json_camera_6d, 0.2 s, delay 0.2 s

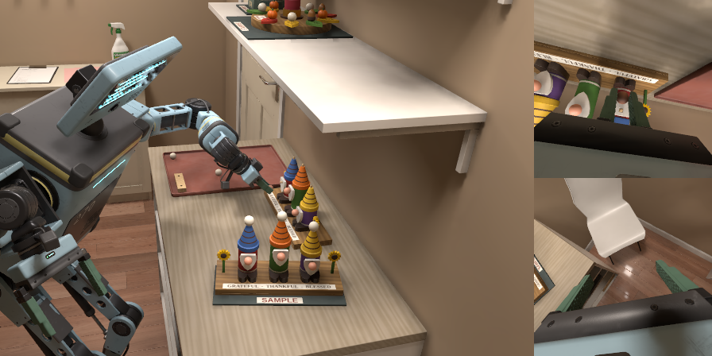R -342 233 909, 46 87 16, -48 40 -78, 110. L 2 33 1707, 64 56 53, -28 -47 84, 21. Base. Camera 920, 5 -88 -48
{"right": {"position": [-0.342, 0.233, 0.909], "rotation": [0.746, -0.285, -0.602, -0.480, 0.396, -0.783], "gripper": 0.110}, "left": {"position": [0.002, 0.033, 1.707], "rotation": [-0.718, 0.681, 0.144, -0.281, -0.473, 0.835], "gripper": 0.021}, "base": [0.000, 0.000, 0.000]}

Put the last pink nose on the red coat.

{"right": {"position": [-0.343, 0.233, 0.909], "rotation": [0.746, -0.285, -0.602, -0.480, 0.396, -0.783], "gripper": 0.110}, "left": {"position": [0.006, 0.033, 1.709], "rotation": [-0.720, 0.678, 0.144, -0.280, -0.475, 0.834], "gripper": 0.012}, "base": [0.000, 0.000, 0.000]}
